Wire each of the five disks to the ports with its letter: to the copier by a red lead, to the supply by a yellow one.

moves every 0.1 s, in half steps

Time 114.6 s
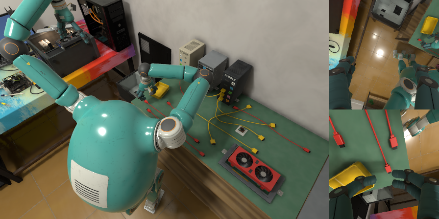C552 R461719441494599511413500450030t500476630i512523630m488523631e538660415 L381627463500600500591501458126t500575645i512426647m488426647e344606410

R460536487498480499500
R483536495
R496526498
R500512500
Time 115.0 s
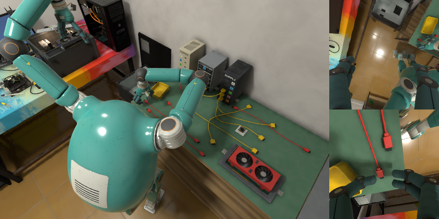C552 R457725440493599510417500445030t500476630i512523630m488523631e534664418 L381627463500600500591500458126t500575645i512426647m488426647e344606410

hold
hold
R502504501499510502500t500497500i500503500m500503500
R504508502499520502500
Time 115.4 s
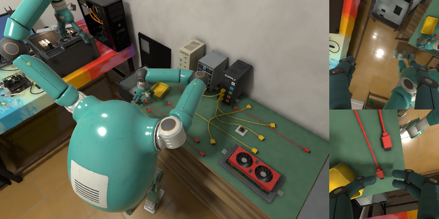C552 R457726440493599510414499450032t500475630i512524630m488524631e534665417 L381627463500600500591500458126t500575645i512426647m488426647e344606410

R504510502500528500500
R504512502500532500500m500501500
R503514499500532500500
R503514499500528500500
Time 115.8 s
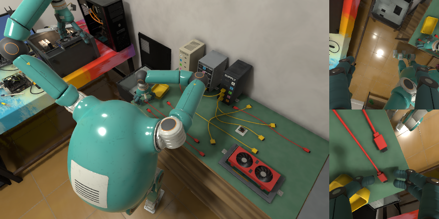C552 R458729440496599511404499471035t500473630i512526630m488526631e534666418 L381627463500600500591500458126t500575645i512426647m488426647e344606410

R502518501500518500500
R502524501500508500500
R500522500
R500514500
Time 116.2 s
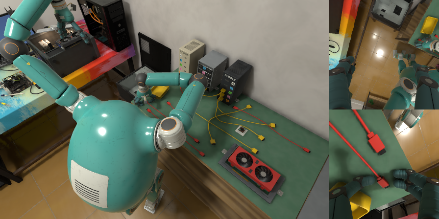C552 R458733440496599512403499477035t500473630i512525629m488526631e533669418 L381627463500600500591500458126t500575645i512426647m488426647e344606410

R500508500
R502508501i500501502
Rt500509500i500493502m500491500
Rt500512501i500489502m500488500
Rm500488500
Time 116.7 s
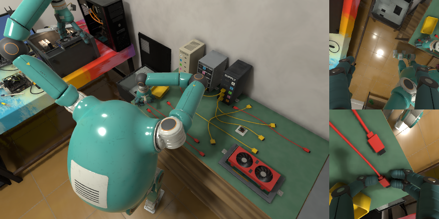C552 R458733440496599511403499477020t500481629i512519629m488518631e533669418 L381627463500600500591500458126t500575645i512426647m488426647e344606410

Rt500508500i500490501m500495499
Rt500493500i500496501m500500499
R500508500i500496501
Rt500498499i500501501m500496499
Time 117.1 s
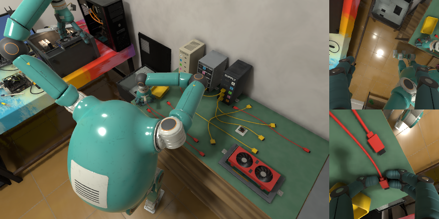C552 R458733440496599511403499477018t500479628i512511629m488516630e533669418 L381627463500600500591500458126t500575645i512426647m488426647e344606410

Rt500507497i500497499m500492497
Rt500512495i500494497m500489495
Rt500512495i500492497m500490495
Rt500510496m500490496
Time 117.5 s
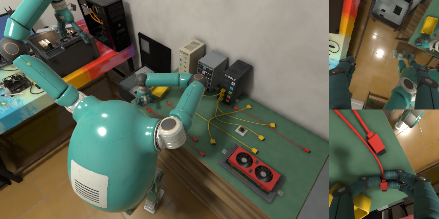C552 R459734440496599511403499477008t500485627i512506626m488513629e533670418 L381627463500600500591500458126t500575645i512426647m488426647e344606410

Rt500510496i500495499m500489496
Rm500488495
R500504500500500500500t500510495i500495499m500487495
Rt500511495i500495498
R500500500
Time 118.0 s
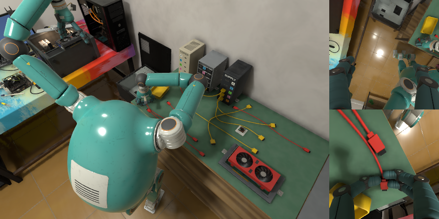C552 R459733440497599512403499477007t500485628i512505628m488513631e533669418 L381627463500600500591500458126t500575645i512426647m488426647e344606410

R500492500500498500500
R498488499503492499500
R497490497504480500500i500495498
R496494494505472498500t500508495i500497499m500489495
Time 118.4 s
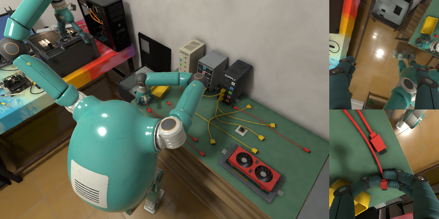C552 R458732440496599513405500470006t500486629i512505628m488513631e534668418 L381627463500600500591500458126t500575645i512426647m488426647e344606410

R496496494505470498500t500504498i500500501m500492498
R493498495504470500500t500503499i500501501m500493498e503490499
R494500493504468500500t500503499
R494500493507468499500m500494498
